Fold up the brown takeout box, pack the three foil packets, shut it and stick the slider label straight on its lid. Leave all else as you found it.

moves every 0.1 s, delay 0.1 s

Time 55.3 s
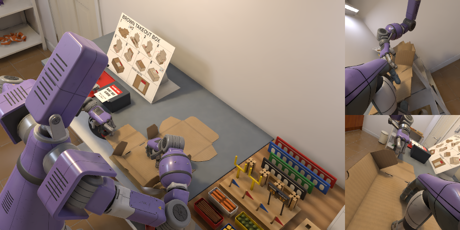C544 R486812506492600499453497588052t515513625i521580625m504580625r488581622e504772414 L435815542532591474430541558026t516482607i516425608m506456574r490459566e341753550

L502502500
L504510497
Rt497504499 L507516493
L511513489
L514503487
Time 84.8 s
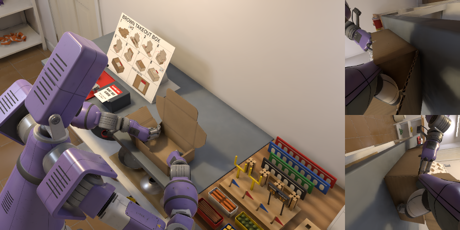C544 R518811498552571547434499575004t518550622i521569624m504569625r488569621e505763386 L488806542569537562437490577000t516459624i523446625m504448624r487450622e369775548

R503520500
hold
hold
hold
R503515499t501513494i500494499m500497499r500498500 Lt498484494i498511495m501506497r501502499
R502510499t501500500i501500500m500499500r501500500 Lt501500500i500501500m500501500r500501500
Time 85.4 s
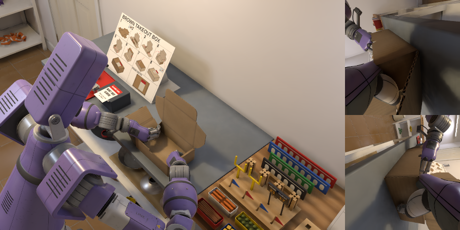C544 R518811498553571547435498576004t517550622i521568624m504569625r488569621e505764386 L488806542569538562437490577000t516459625i523446625m504448624r487450622e369775548

R502506499t500499500i500501500m500501500r500501500 Lt500501500i500499500m500499500r500499500
R502503499t500499500i500501500m500502500r500502500 L501505502t500501500i500498500m500498500r500498500
R501503498504500494500t499499500i499502500m500502500r500503500 L499494501t500501499i500498499m500497499r500497500
Rt499498500i500503500m500503500r500503500 L497480499t500502500i500497500m500497500r500497500
Rt498486501i500507500m500505500r500504500 L495462498500500499500t499508499i500492500m500493500r500489500
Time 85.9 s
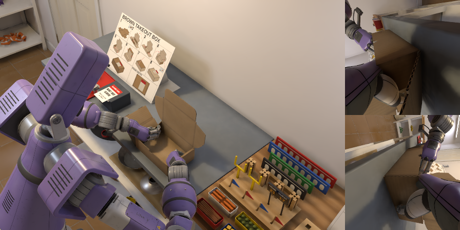C544 R518810498555568549435499576010t518547623i521572625m504572625r488573622e504765385 L487803542569537562437490577004t516462625i523442625m504445624r487447622e368773550

R501505499t498480501m500503500r500502500 L492457498497500500500i499494501
R501505502t498482501i500503500m500500501r500499500 L491466502491502503500t499505500i499497500m500495501
R501505506t499489501i500499501m500497500r500497500 L490479506486503505500i499501500
R500505508501500497500i500497501m500496500r500496500 L490488509484503505500
R500504509501500497500i500496501m500496500r500496500 L490492509483503506500
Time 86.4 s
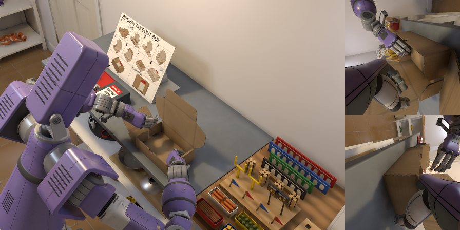C544 R518810500556566549435500576033t515526624i521576625m504572625r488572622e504766387 L482788543569552551440500580016t515469625i522438625m504438625r487438622e364757558

R500503509t500499500i500496500m500496500 L491492510482503506500
R501504508501500498500i500496500m500498500 L491492510482503506500
R500506506i500496500 L490492510482503506500
R498508504 L490492509482503506500e495482503
R499511502 L491492509482503506500e496490501
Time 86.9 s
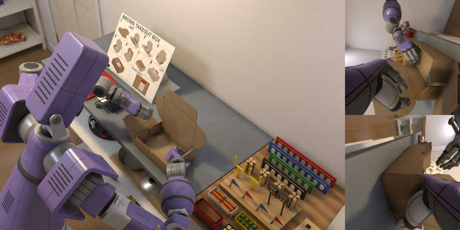C544 R518811504558565550434500576029t515525624i521570626m504569625r488569622e503769390 L476784547564572528443519580016t515469625i521438625m504438625r487437622e361743561

R500513501 L491492509482504506500e498498500
L491493508482504506500e499502500
R501512499 L491494509481503505500e500503500
L490495512482503505500
L486499515482502504500
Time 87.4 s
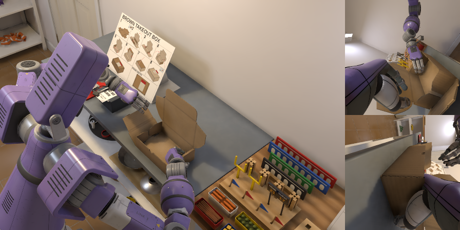C544 R517812504557566550434499575028t515525624i520568625m504569625r488569622e503769391 L471780550558582502445537575016t515469625i521438625m504438625r487437622e360743561

Ri501501500 L479508521481500501500
L473516527482498499500
L471524530483497498500
L474528527485497498500e495523491
L484532516491498499500e501529490
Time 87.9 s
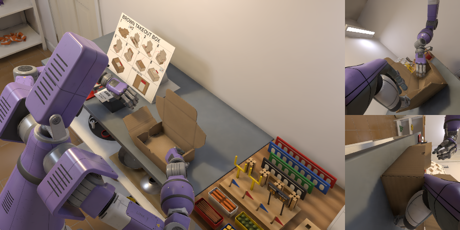C544 R517812504557566550434499575028t515525624i520568625m504569625r488569622e503769391 L459787562558578477444559559016t515469625i521438625m504438625r487437622e356747559

L494532506e505527491
L500521501499500500500
Ri502501500
hold
hold
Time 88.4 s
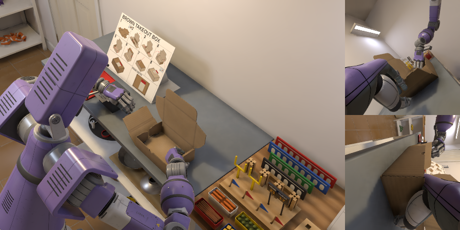C544 R517812505557566550434499575029t515525624i521569625m504569625r488569622e503768391 L455797565559576472444563555016t515469625i521438625m504438625r487437622e357758555

hold
Ri501501501 L505504498500500500500t500501500i500498500m500498500r500498500
L509507495t500507500i500492500m500492500r500492500e505512497
L510503493501501501500t500513500i500487500m500487500r500490500
Ri501502501 L509496493503502504500r500490500
L509489493506502508500m500492500
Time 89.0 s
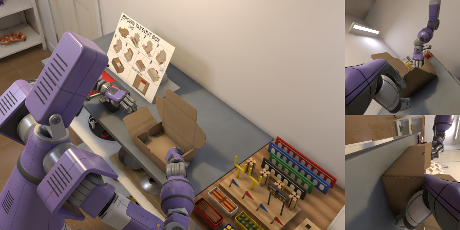C544 R517812505557566550434499575028t515525624i521568625m504569625r488569622e503769391 L458799563558577473444562555029t515475625i521431626m504432625r487431622e359761555

L509488491508502510500
L511485489511502513500m501497500
Ri501503500 L513484488512502514500r500499500
L514484487513502515500
L514484487512502515500
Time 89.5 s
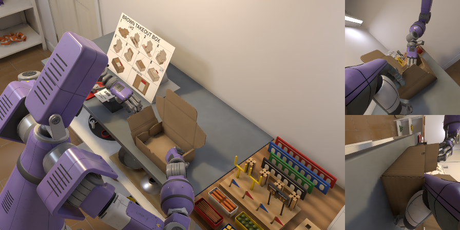C544 R517812504557566550434499575028t515525624i521568625m504569625r488569622e503769391 L463791557539591486436538567043t515482625i522425625m504423625r487425622e363751560

L515484486513502514500m500500501
Ri502503501 L516486485513502513500
L518489483510502510500m500501500
L519493482507503507500
L519499482502503502500e522499502
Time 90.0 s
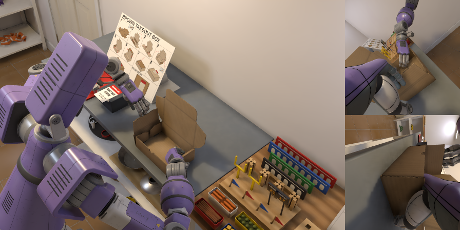C544 R517812504557565550434499575029t515525624i521569625m504569625r488569622e503769391 L470784550518598506434508574043t515482625i521425625m504424625r487424622e377747563

L519505482497503498500
Ri501503501 L516511485492503494500
L515515488488503491500m499500500
L512517493487503490500
L510518495487502490500
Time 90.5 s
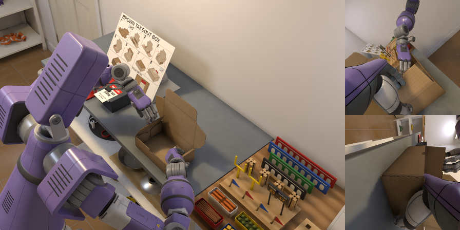C544 R517812504557565550434499575029t515525624i521568625m504569625r488569622e503769391 L478787541525597496439519577042t515482625i521425625m504425625r487424622e381751562

L508519496487502492500
L507518497488502494500i499498500
L506517497489502494500
L506517497491501495500
L505514497495500498500
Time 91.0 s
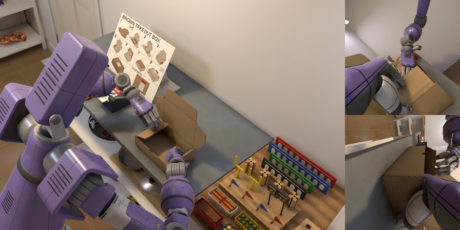C544 R517812504557565550434499575028t515525624i521568625m504569625r488569622e503769391 L482795537538588472447546571042t515482625i521426625m504425625r487424622e382764556

Ri501504501 L504512497499500500500i500498501
L504509497505499504500t501498500
L504509496510498507500
L504507496513498509500t501496499e505484507
L503508497515498511500
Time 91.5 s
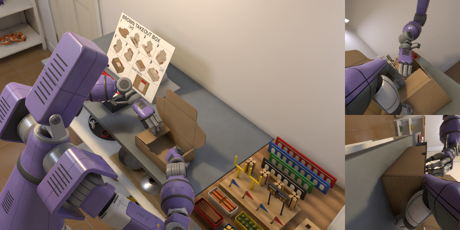C544 R517812504557566550434499575028t515525624i521568625m504569625r488569622e503769391 L483800536534592478443538573045t515484625i521424626m504425625r487424622e384762557

L502509498517497510500t501495499
L500510498518497508500
Ri502505500 L498511500518497505500t501495500i501501499
L496512502518497501500
L494513504517497496500
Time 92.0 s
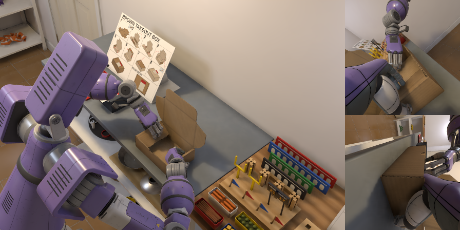C544 R517812504557566550434499575029t515525624i521569625m504569625r488569622e503769391 L483804536522597506437509577042t515481624i521424626m504425625r487424622e387756560

L493513506516498491500t500501500i500501500
L492513507514499488500t500503500
Ri501503501 L491513507513500487500i500502500
L493510507510500488500
L495508506507501490500i500503500
